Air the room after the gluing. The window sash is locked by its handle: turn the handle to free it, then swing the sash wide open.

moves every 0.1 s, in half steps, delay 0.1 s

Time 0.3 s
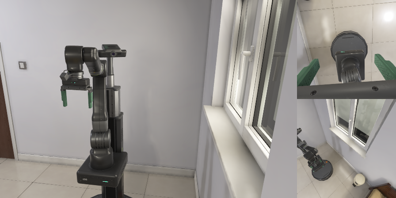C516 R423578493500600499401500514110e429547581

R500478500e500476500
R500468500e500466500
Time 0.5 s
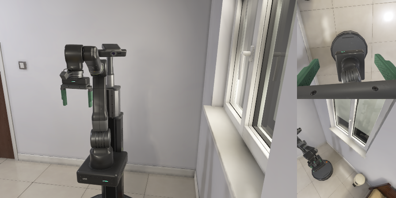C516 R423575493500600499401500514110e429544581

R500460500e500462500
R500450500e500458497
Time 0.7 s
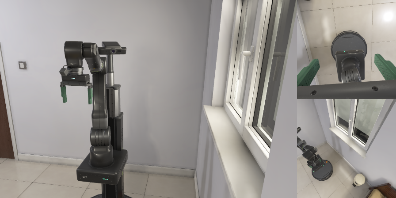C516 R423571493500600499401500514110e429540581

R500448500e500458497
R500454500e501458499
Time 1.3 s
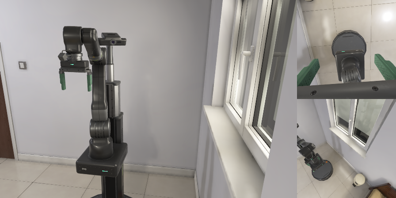C516 R423556493500600499401500514110e429527580

R500458500e500458500
R500456500e500458500
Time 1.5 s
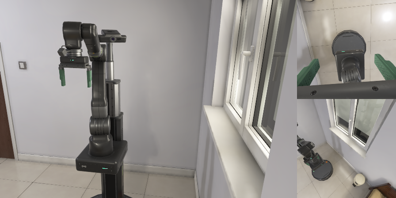C516 R423552493500600499401500514110e429522580

R500458500e500458500
R500458500e500458500
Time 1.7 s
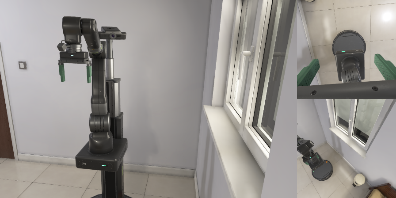C516 R423547493500600499401500514110e429517580

R500458500e500458500
R500458500e500458500
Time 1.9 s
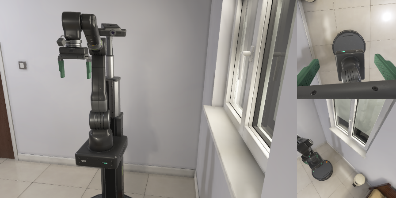C516 R423542493500600499401500514110e429513580

R500458500e500458500
R500460500e500458500
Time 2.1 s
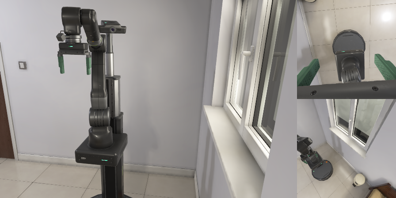C516 R423538493500600499401500514110e429508580

R500460500e500458500
R500460500e500458500
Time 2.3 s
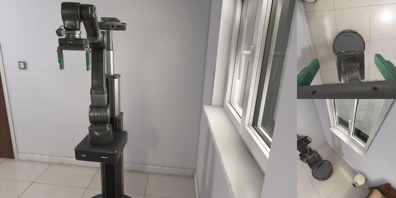C516 R423534493500600499401500514110e429504580

R500466500e500458503
R499476501e500464506
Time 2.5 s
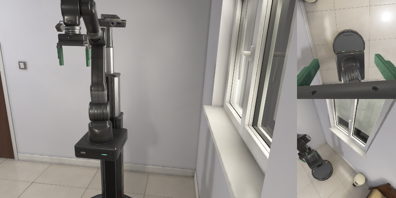C516 R423530493500600499401500514110e429499581

R499486501e500480503
hold
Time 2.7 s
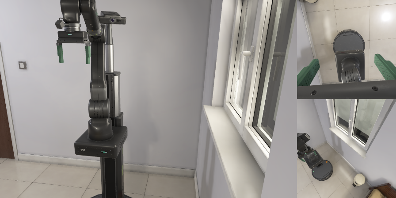C516 R423528493500600499401500514110e429496581

hold
R520506487497500494460
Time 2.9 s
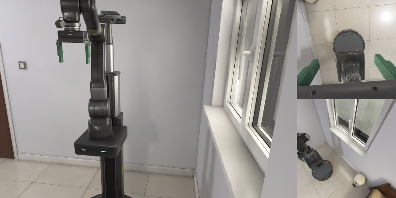C516 R423528493500600499401500514110e429497581

R544512473493500487460
R570518460491500481460
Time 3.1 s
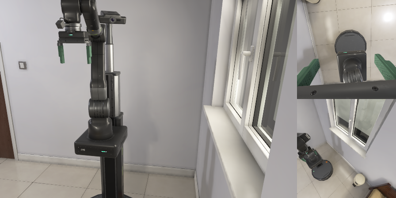C516 R427529490504600497401505514098e429497580

R591522454488500475463
R604522456490500471500
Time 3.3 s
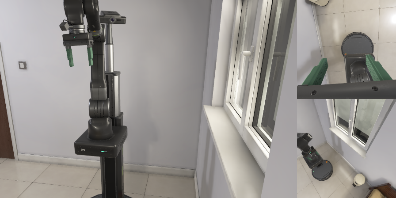C516 R437532485513599493402514513070e429496579

R606518462490502468500
R609514468494504467500
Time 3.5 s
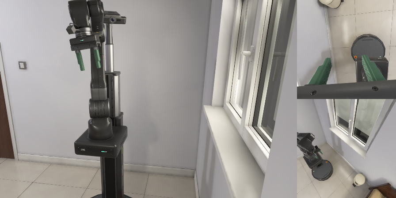C516 R448534481524597490404525513061e428496577

R611510473496506466500
R614508479500506465500
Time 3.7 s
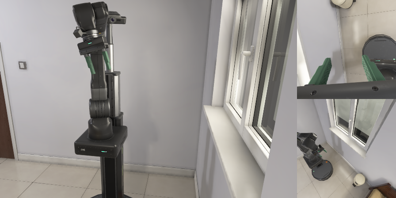C516 R460536477535593488408536515061e428496576

R614504488502506463500
R614500493504508463500
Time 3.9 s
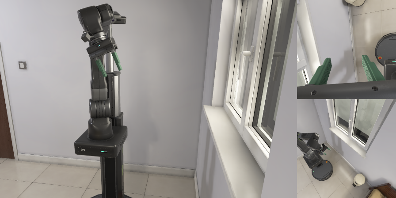C516 R473536476546588488414548517061e428496574

R613496499507510463500
R612492503510508464500
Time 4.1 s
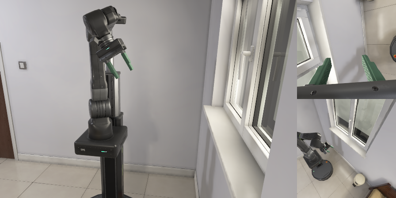C516 R485536475557581488421558521061e429496573

R607490507513508464500
R603488511514510465500
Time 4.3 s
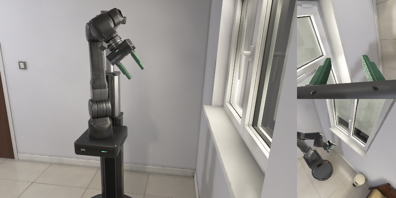C516 R497535476566574490430566526061e429496571

R597486514516510467500
R591484519518510467500
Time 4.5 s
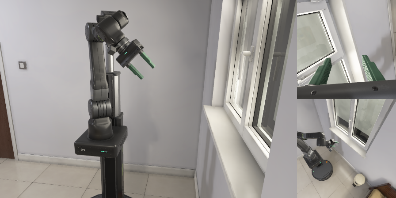C516 R508534477575566491439573533061e429496570

R586484519520510468500
R581482520521510470500
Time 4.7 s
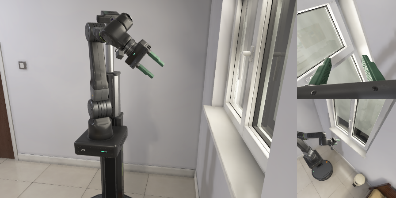C516 R517532479581558493449576540061e430496569

R578480523524510470500
R574480524525510471500
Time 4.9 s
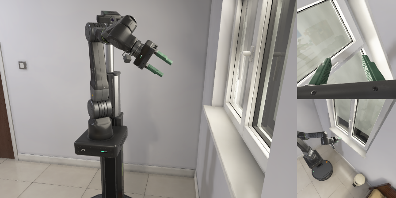C516 R526530481587549494459577549061e431496568

R568482524527510473500
R566482524526510476500
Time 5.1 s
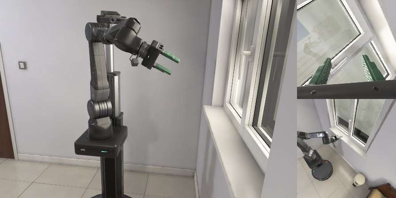C516 R534529484591541495469576558061e431496567

R561482525528510477500
R556482525531508477500
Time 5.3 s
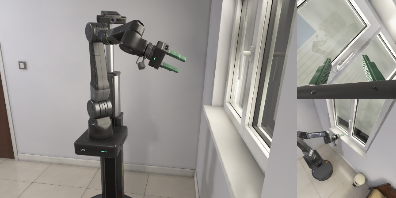C516 R541527486594534496478571566061e432496566

R554484523531508477500
R551486523529508479500
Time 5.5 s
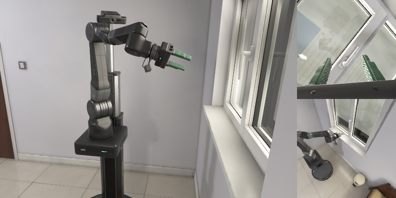C516 R547525489596526496485565575061e433496565

R547488525531508480500
R543488523532508482500
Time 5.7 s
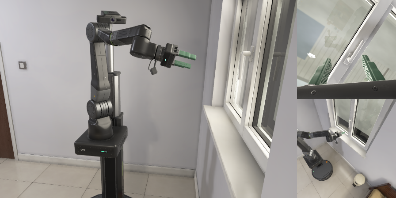C516 R553524491598519496492557582061e434496564

R543490523532508484500
R540492523532508484500
